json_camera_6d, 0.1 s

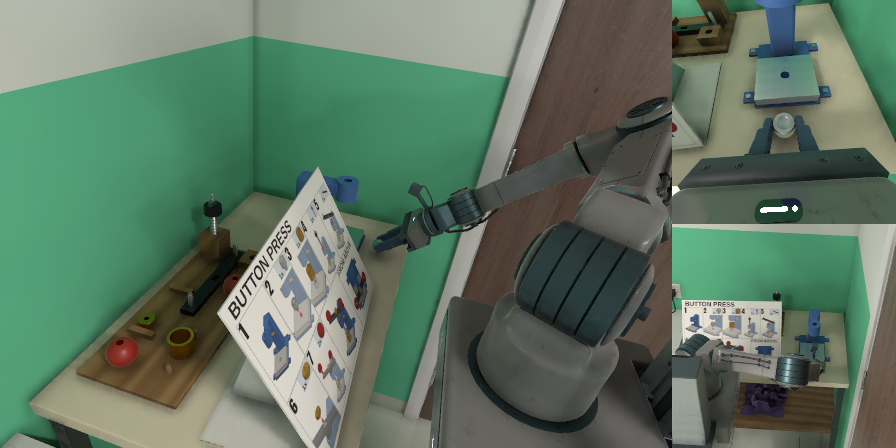R 111 48 1009, -79 38 49, 27 -49 83, 31. Base. Camera 594, 11 -84 -52
{"arm": {"position": [0.111, 0.048, 1.009], "rotation": [-0.556, -0.782, -0.282, 0.273, -0.492, 0.827], "gripper": 0.031}, "base": [0.000, 0.000, 0.000]}

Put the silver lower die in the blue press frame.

{"arm": {"position": [0.111, 0.043, 1.006], "rotation": [-0.556, -0.782, -0.282, 0.272, -0.492, 0.827], "gripper": 0.000}, "base": [0.000, 0.000, 0.000]}
